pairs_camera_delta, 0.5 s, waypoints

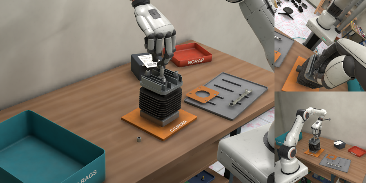R 77 -114 1600, -2 87 49, 65 39 -65, 14, tips 21 49 176, 33 83 178, 8 84 178, -14 57 94, -31 55 85. Base. Camera 904, 2 -87 -49

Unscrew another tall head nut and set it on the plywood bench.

position x=+2 y=+11 z=+8 rotation rx=-1.4 ry=+27.7 rz=+16.3 grip=-10 thumb thumb_x=+0 thumb_y=+4 thumb_z=+0 index index_x=+0 index_y=-5 index_z=+0 middle middle_x=+0 middle_y=-5 middle_z=+0 ring ring_x=+0 ring_y=+0 ring_z=-1 little little_x=+0 little_y=+1 little_z=+0 | base forward=+0 left=+0 turn_left=+0.0
